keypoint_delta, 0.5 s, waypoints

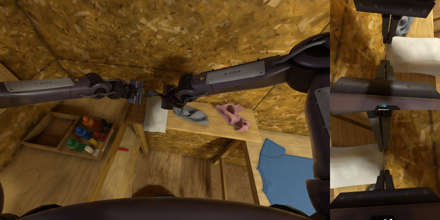R -9 498 480, -26 68 69, 13 -68 72, 2. L -83 491 490, 57 65 50, -13 68 -72, 2. Base. Head 0 52. Camera 1635, 0 79 62, 100 0 0

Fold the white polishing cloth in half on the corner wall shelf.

R504519531501499502499505495 L503522527501492509500498501 B500500500 E500500
